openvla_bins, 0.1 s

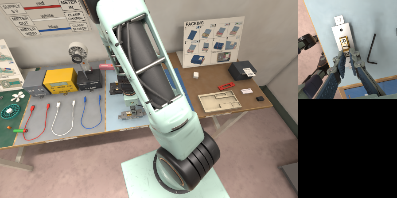R -85 62 795, 0 55 83, -17 -82 54, 13. Base. Camera 755, 0 -56 -83

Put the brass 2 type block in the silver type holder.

128 129 130 128 128 128 0 128 128 128
